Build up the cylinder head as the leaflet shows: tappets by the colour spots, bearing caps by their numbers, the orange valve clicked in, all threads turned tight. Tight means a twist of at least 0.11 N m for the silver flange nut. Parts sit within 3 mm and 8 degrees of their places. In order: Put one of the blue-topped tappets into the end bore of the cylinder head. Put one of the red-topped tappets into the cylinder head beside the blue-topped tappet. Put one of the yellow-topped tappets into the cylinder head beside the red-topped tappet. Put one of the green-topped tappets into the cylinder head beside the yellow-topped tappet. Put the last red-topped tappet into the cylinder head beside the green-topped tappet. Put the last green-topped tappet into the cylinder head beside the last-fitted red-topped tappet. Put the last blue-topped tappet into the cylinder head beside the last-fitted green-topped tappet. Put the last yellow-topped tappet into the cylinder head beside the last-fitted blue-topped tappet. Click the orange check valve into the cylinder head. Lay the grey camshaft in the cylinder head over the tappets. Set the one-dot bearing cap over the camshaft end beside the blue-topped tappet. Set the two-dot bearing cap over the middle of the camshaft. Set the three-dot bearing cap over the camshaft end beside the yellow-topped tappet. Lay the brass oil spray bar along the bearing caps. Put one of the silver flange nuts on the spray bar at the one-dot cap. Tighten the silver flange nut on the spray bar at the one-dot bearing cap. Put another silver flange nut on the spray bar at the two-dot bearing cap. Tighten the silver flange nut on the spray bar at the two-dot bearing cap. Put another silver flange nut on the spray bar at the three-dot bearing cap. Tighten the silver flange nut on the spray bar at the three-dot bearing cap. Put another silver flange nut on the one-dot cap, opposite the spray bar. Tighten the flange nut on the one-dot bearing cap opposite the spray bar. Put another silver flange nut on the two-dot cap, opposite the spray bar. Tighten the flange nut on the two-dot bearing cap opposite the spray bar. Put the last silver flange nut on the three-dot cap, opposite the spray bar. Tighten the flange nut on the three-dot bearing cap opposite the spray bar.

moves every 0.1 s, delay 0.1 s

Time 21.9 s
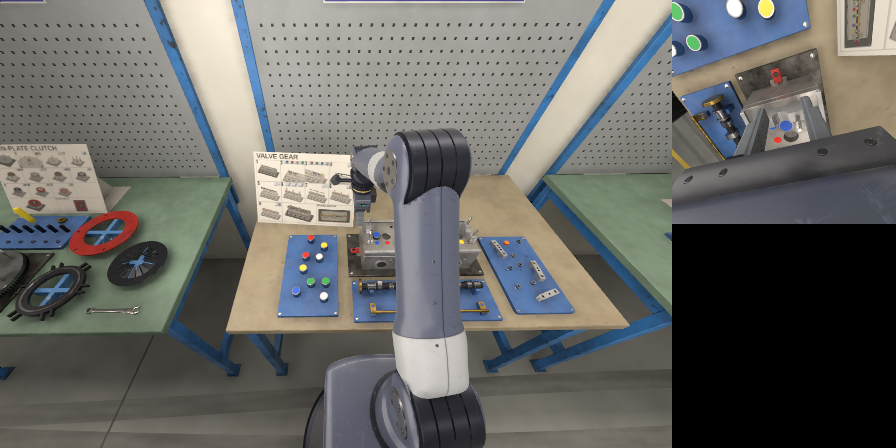C548 R516649392500600500498500600041e529548320 E500548

R458529509
R458528509
R459528509
R459528509501500501503
R460527508
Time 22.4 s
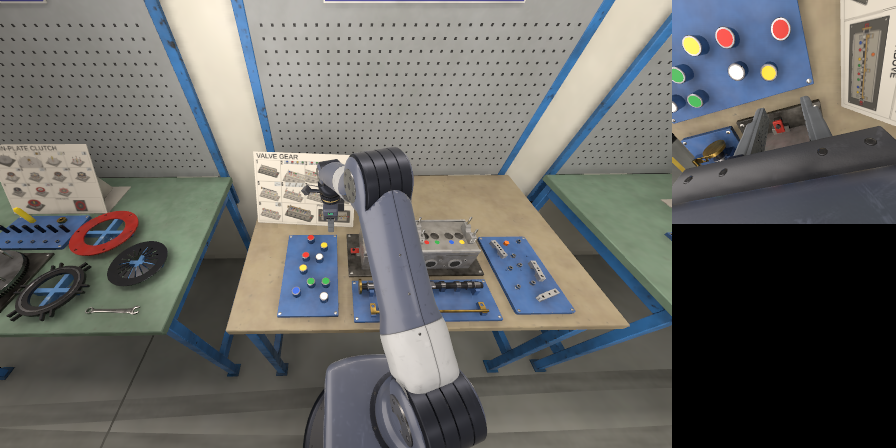C548 R492665398500600500498500600041e515562330 E500548

R464524508
R472520506500499500500
R481513504
R490506501
hold
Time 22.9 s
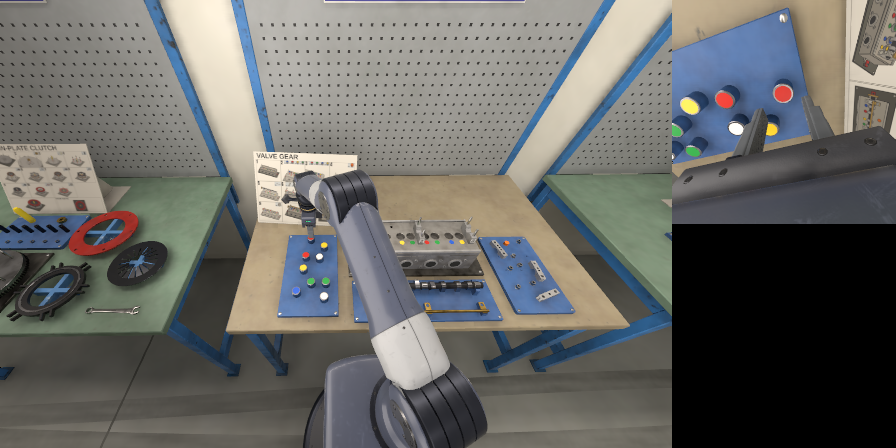C548 R474678402500600499497501600044e505576335 E500548

hold
hold
R502509499
R502520498
R502522498500501500500
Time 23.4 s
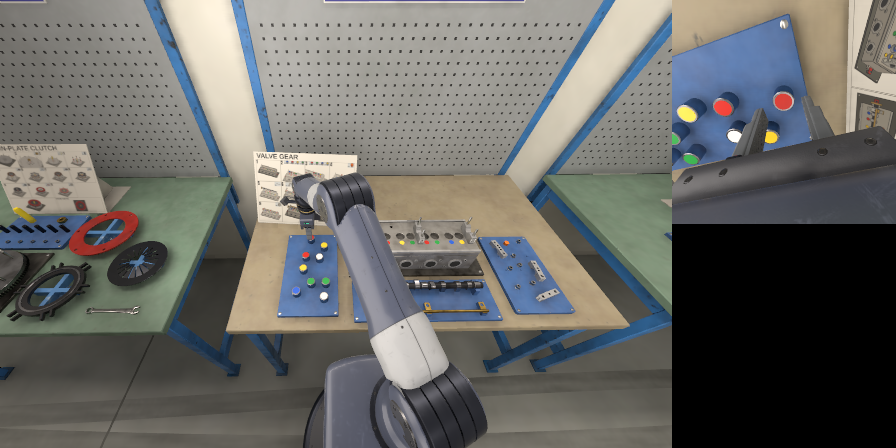C548 R473681402500600500497500600044e504578336 E500548

R501517499
R501509499
R501503499
R501500499
R501499499501500500477
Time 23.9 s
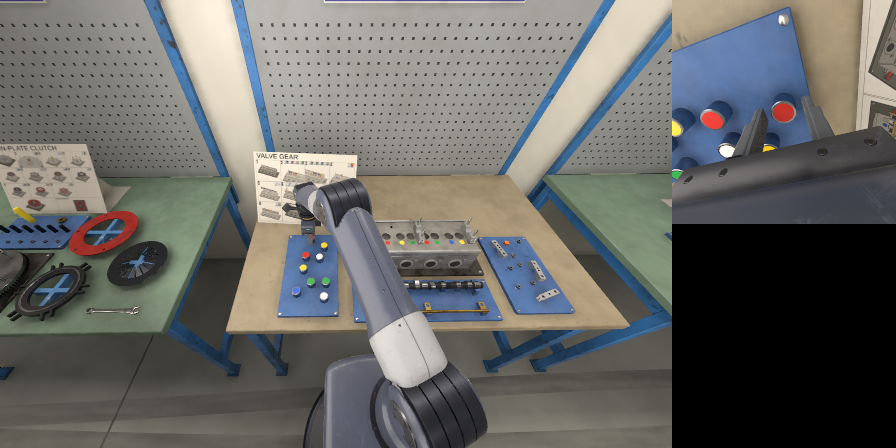C548 R473688402500600500498500600044e503583337 E500548

R501499499
hold
hold
hold
hold
hold
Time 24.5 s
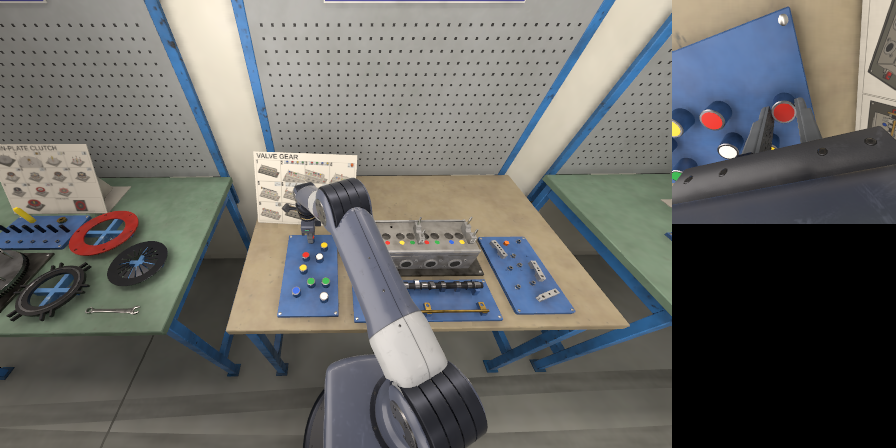C548 R473688402500600500498500600028e503582337 E500548

R501499499500500500504
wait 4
R502488499
R504475498
R513464497
R523460495
R533462493
